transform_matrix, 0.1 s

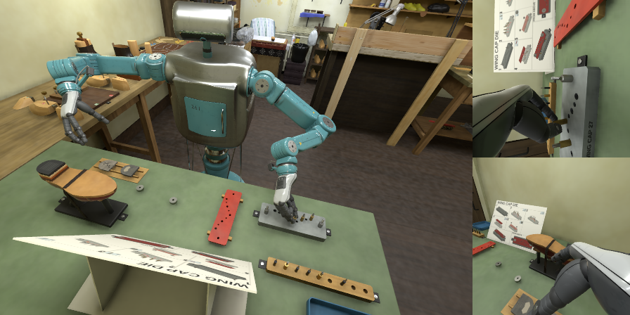R 492 -264 1045, -5 57 -82, 100 9 0, 96, tips 15 -12 123, 21 106 124, 4 106 125. L 535 443 899, 29 61 -74, -94 34 -10, 0, tips 15 -35 124, 16 -56 125, 6 -45 63. Base. Camera 953 332 1478, -73 -16 -66, -26 97 6
right matrix: -0.071 0.996 -0.053 0.492 0.817 0.088 0.571 -0.264 0.573 -0.002 -0.820 1.045; gripper: 0.096; thumb: 0.015 -0.012 0.123; index: 0.021 0.106 0.124; middle: 0.004 0.106 0.125
left matrix: -0.193 -0.936 0.295 0.535 -0.720 0.339 0.606 0.443 -0.667 -0.095 -0.739 0.899; gripper: 0.000; thumb: 0.015 -0.035 0.124; index: 0.016 -0.056 0.125; middle: 0.006 -0.045 0.063
base: 0.000 0.000 0.000

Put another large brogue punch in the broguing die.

right matrix: -0.071 0.996 -0.053 0.492 0.817 0.088 0.570 -0.264 0.573 -0.002 -0.820 1.045
left matrix: -0.193 -0.936 0.294 0.535 -0.720 0.339 0.606 0.443 -0.667 -0.095 -0.739 0.893; thumb: 0.016 -0.042 0.122; index: 0.017 -0.049 0.123; middle: 0.006 -0.045 0.062
